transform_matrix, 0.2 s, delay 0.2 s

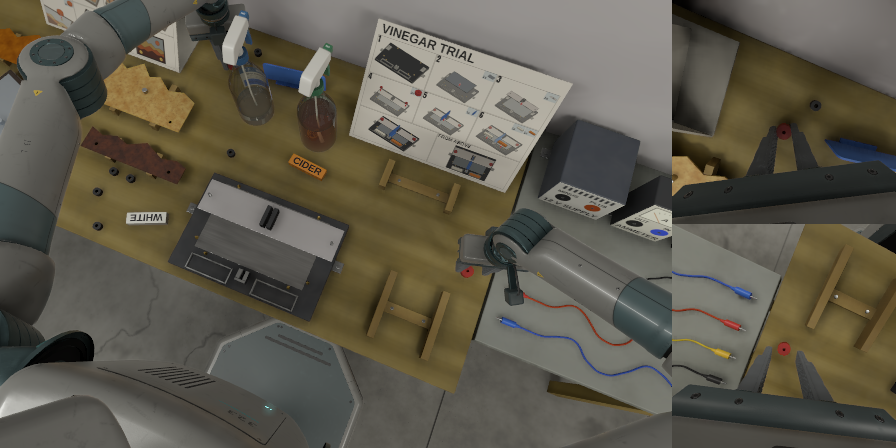R 502 -325 56, 0 0 -100, -26 96 0, 45. L 776 380 26, 1 0 -100, 50 -87 0, 25. Base. Camera 236 -123 974, 25 11 -96, 38 -92 0
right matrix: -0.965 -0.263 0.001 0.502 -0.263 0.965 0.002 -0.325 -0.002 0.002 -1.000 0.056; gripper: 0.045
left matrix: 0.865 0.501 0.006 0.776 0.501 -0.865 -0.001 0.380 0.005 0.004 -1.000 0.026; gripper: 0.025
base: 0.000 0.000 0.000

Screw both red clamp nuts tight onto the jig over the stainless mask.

right matrix: -0.965 -0.263 0.002 0.501 -0.263 0.965 0.003 -0.324 -0.003 0.002 -1.000 0.025
left matrix: 0.843 0.538 0.002 0.707 0.538 -0.843 0.000 0.400 0.002 0.001 -1.000 0.080; gripper: 0.000
